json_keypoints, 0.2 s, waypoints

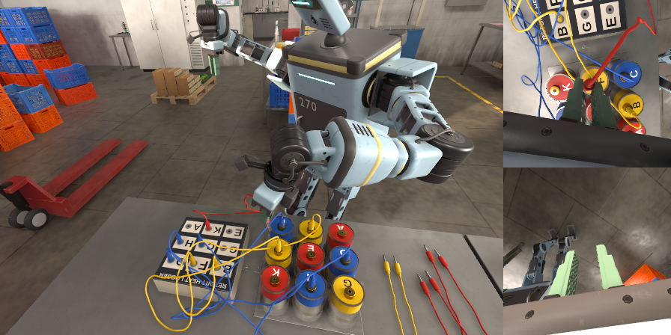R 329 -386 438, 0 1 -100, 0 -100 -1, 26. L 570 285 274, 8 -23 -97, -93 -36 1, 12. Base. Camera 820 614 710, -44 -68 -58, -82 57 -4
{"right": {"points": [328.4, -387.7, 557.8, 328.8, -363.2, 438.0, 328.7, -409.6, 437.5]}, "left": {"points": [560.0, 312.7, 390.4, 554.4, 279.5, 274.1, 584.7, 291.0, 273.9]}, "base": [0.0, 0.0, 0.000]}

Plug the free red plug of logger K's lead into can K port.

{"right": {"points": [328.6, -387.9, 557.9, 329.0, -363.5, 438.1, 328.9, -409.9, 437.6]}, "left": {"points": [558.0, 363.7, 377.1, 575.0, 316.7, 267.6, 591.8, 327.5, 267.4]}, "base": [0.0, -0.2, 0.000]}
